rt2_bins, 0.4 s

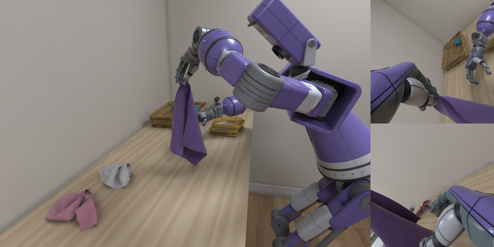R 523 -64 965, -17 97 -17, 99 17 0, 56, tips 15 11 125, 21 82 126, 4 82 126, -12 82 122. L 526 115 1192, 41 -7 -91, -38 89 -24, 0, tips 14 -46 125, 22 -54 126, 3 -49 125, -13 -47 122. Base. Camera 264 1041 1333, 26 -92 -30, -96 -27 -3

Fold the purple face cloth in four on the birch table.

0 128 128 128 128 128 128 109 128 128 128 128 128 128 128 128 128 128 128 128 125 130 128 127 128 71 255 128 128 128 128 128 128 128 128 128 128 128 128 128 128 128
